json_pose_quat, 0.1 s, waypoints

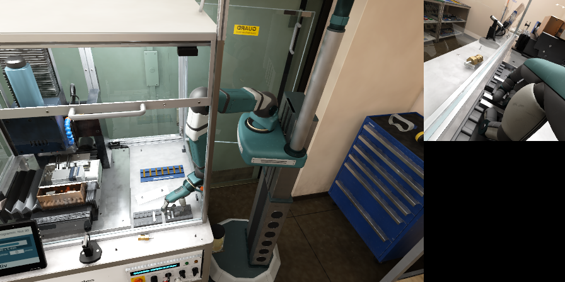R 429 298 975, 11 41 -91, 95 24 22, 5, tips 18 32 106, 18 61 108, 7 43 74. Base. Camera 323 1013 1958, -4 -79 -62, -100 0 7
{"arm": {"position": [0.429, 0.298, 0.975], "rotation": [0.079, -0.584, -0.783, -0.200], "gripper": 0.005, "thumb": [0.018, 0.032, 0.106], "index": [0.018, 0.061, 0.108], "middle": [0.007, 0.043, 0.074]}, "base": [0.000, 0.000, 0.000]}

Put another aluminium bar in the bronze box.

{"arm": {"position": [0.430, 0.297, 0.971], "rotation": [0.077, -0.583, -0.784, -0.198], "gripper": 0.006, "thumb": [0.018, 0.031, 0.106], "index": [0.019, 0.062, 0.108], "middle": [0.007, 0.044, 0.074]}}
